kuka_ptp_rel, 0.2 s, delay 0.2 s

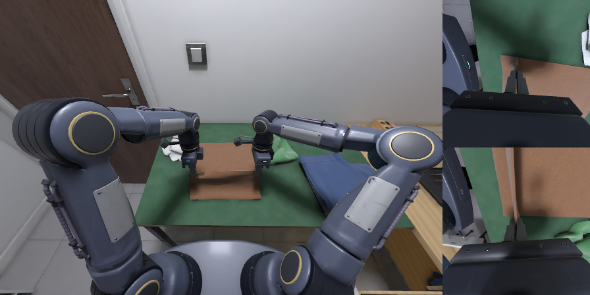R joints 27 44 59 101 -46 85 -39, 404 -145 903, -24 0 -97, 97 -1 -24, 3. L joints -28 33 -15 99 -8 68 111, 406 111 903, -24 0 -97, 97 -1 -24, 3. Torso joints 451. Base. Head 0 49. Camera 51 -1 1462, 66 0 -75, 0 -100 0

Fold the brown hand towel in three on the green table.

R: PTP_REL {A1 -0.97, A2 3.90, A3 -1.38, A4 -4.03, A5 -0.82, A6 2.07, A7 -1.37}
R: GRIP(0.5)
L: PTP_REL {A1 1.94, A2 4.17, A3 0.25, A4 -4.06, A5 0.99, A6 2.07, A7 -1.54}
L: GRIP(1.5)
